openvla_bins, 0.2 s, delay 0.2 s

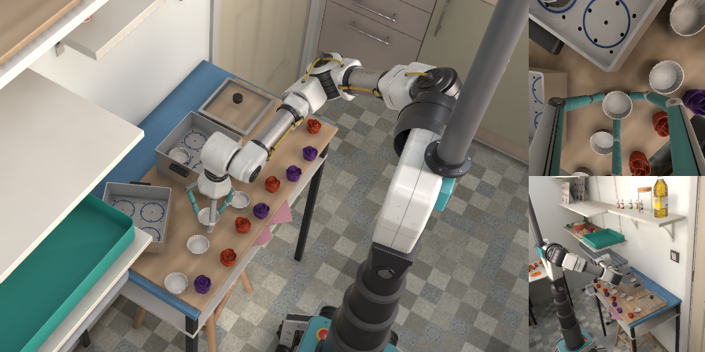R -149 108 1935, -16 57 81, 89 44 -14, 54, tips 0 -33 200, 29 17 199, -29 16 200. Base. Camera 1640, 8 -60 -79

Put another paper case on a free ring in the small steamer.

129 122 120 128 129 129 71 128 128 128 128 128 128 128 128 128 128 128 128
